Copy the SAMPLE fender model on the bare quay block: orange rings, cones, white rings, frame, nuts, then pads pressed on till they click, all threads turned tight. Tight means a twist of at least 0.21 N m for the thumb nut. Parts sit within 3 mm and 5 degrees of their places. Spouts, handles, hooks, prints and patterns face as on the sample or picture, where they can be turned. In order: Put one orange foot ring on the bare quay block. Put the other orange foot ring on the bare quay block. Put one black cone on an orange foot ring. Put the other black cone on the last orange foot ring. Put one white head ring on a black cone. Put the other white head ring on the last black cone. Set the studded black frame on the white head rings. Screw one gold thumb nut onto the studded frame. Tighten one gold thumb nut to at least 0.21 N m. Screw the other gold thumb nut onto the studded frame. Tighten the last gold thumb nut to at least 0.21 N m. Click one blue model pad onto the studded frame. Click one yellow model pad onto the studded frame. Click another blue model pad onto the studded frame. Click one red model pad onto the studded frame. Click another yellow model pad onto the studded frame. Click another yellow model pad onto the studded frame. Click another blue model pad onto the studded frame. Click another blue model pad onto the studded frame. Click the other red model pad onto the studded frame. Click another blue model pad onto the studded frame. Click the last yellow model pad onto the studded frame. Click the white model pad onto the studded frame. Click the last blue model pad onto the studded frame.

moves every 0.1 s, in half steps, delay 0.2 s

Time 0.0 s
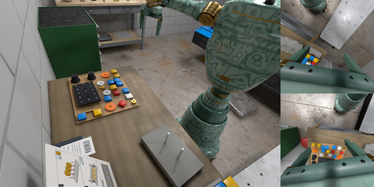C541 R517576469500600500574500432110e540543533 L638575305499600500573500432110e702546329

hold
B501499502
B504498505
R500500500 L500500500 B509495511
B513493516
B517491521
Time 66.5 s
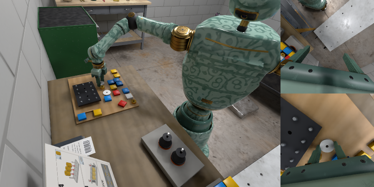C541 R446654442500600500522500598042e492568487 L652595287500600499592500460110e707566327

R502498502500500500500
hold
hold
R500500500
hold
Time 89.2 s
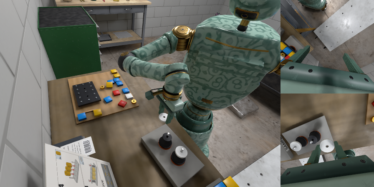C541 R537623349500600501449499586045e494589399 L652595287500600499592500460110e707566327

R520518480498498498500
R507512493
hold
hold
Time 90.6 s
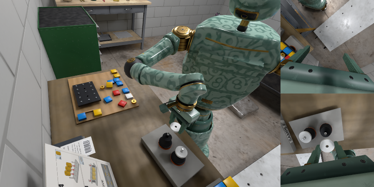C541 R544625342500600500445500583045e499590394 L652595287500600500592500460110e707566327

R489500493
R476500485
R468504482
R468508482
R479514488
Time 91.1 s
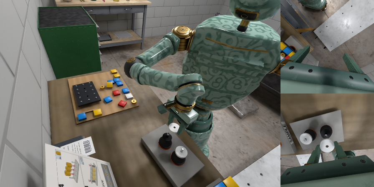C541 R541626340500600500445500583045e499591394 L652595287500600500592500460110e707566327

R493516495
R500518502
R502518502
R502518502
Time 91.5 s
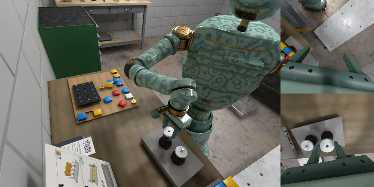C541 R537629337500600500445500583045e499594395 L652595287500600500592500460110e707566327

R502518500
R500510500
hold
hold
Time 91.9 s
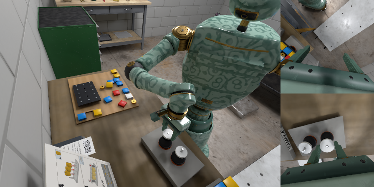C541 R537633338500600500444500583045e500597396 L652595287500600500592500460110e707566327

hold
R500506500
R500512500
R500514502
R502512502
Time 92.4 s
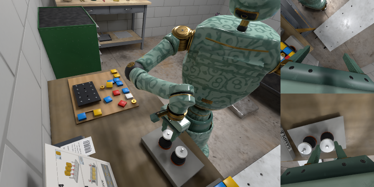C541 R537634338500600500445500583045e500598396 L652595287500600500592500460110e707566327

hold
hold
R500500500
hold
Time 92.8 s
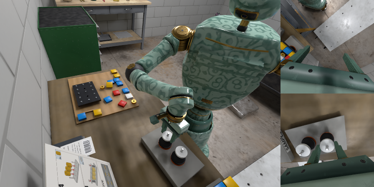C541 R537636338500600500444500583045e500599396 L652595287500600499592500460110e707566327

hold
R500500500500500500512
hold
hold
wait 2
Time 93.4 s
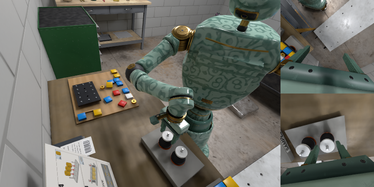C541 R537636337500600500444500583057e500599396 L652595287500600500592500460110e707566327

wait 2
Re488470501
Re478442501
R500498502e476434499
Re482434498
Re486432496
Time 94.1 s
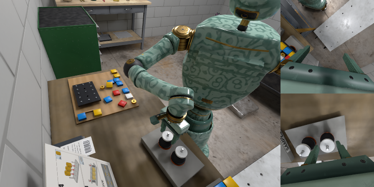C541 R537636338500600500444500583057e497589396 L652595287500600500592500460110e707566327

Re490432497
R500498502500500500500e494432497
Re501430494
Re505436494
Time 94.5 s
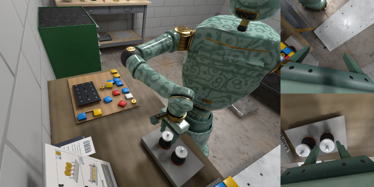C541 R537636338500600500444500583057e495575395 L652595287500600500592500460110e707566327

hold
hold
hold
hold
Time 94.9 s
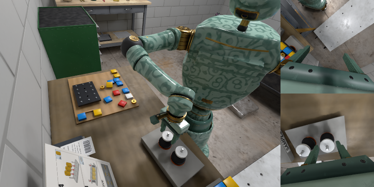C541 R537636338500600500444500583057e495567394 L652595287500600500592500460110e707566327

hold
R500482502
R498466502
R489448509
R478440520500504500500
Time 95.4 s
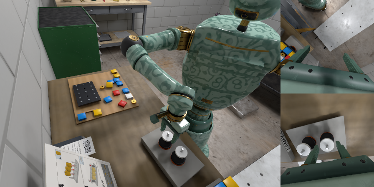C541 R537631338500600500444500583057e495565395 L652595287500600500592500460110e707566327

R449456539500514500500
R423482556500524500540e457482576
R410502564502536498540e454494589
R410510564502542498540
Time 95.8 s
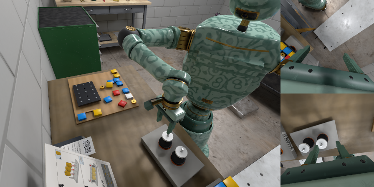C541 R524624347500600499456501590057e489559406 L652595287500600500592500460110e707566327

R412514565502544500540
R410514564500546500540
R410514564500546498528
R410514564500546498500
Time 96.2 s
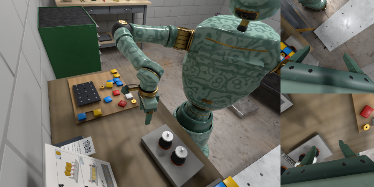C541 R506627361502600499488501599097e481562426 L652595287500600500592500460110e707566327

R412514565502544500500
R412514565502544500500
R412514563500546500500
R412514563500546498500
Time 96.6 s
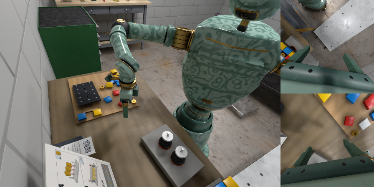C541 R486630375502600499521501598102e479566444 L652595287500600500592500460110e707566327

R410514562500544498500
R410514562500544500500
R412514563500546500500
R412514563500546500500
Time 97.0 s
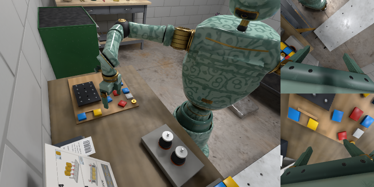C541 R467634388503600498553500585102e480570458 L652595287500600500592500460110e707566327

R412514563498544500500
R410514562498544500500
R410514562500544500500
R415514561500540500500
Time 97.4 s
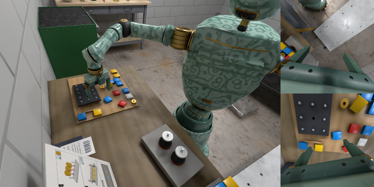C541 R451636400503600496575500566102e482572465 L652595287500600500592500460110e707566327

R423512556500530502500
R432510547500518502500
R450506535
R467504520
